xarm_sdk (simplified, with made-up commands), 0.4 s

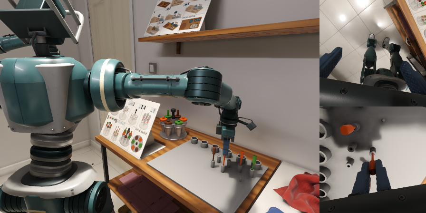R 147 -649 116, 2 1 -100, -97 25 -2, 12. L 309 170 389, 0 0 -100, 0 -100 0, 110. Base. Camera -552 -432 511, 96 8 -28, 8 -100 -1
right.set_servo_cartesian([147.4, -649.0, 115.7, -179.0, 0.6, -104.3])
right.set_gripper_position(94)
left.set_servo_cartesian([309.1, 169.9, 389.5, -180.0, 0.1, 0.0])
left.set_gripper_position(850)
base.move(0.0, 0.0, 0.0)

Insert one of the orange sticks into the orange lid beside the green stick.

right.set_servo_cartesian([171.5, -644.0, 158.3, -179.0, 0.6, -103.7])
right.set_gripper_position(0)
left.set_servo_cartesian([308.7, 170.3, 389.1, -180.0, 0.1, 0.0])
